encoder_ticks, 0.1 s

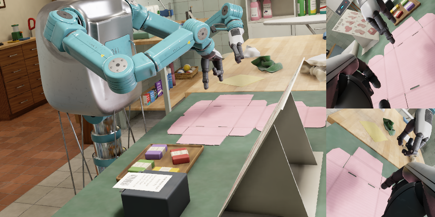R joints 62 22 -51 90 72 -78 -24, 500 -34 137, 0 0 -100, 24 97 0, 61, tips 15 -5 124, 15 98 126, 6 44 74. L joints 54 32 -32 89 74 -81 -39, 542 172 152, 10 -4 -99, -33 94 -7, 14, tips 17 -26 106, 17 -67 107, 6 -44 74. Torso joints 350. Base. Camera 933 -1423 501, -40 87 -29, 92 38 -13
2753,2293,1465,3072,2864,1166,1777,61,15,-5,124,15,98,126,6,44,74,2659,2418,1686,3066,2888,1123,1602,14,17,-26,106,17,-67,107,6,-44,74,350,0,0,2048

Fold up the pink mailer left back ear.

2723,2248,1437,2984,2862,1212,1669,61,15,-5,124,16,98,125,6,44,74,2657,2391,1678,2986,2892,1154,1517,14,17,-26,106,17,-68,107,6,-44,74,349,0,0,2048
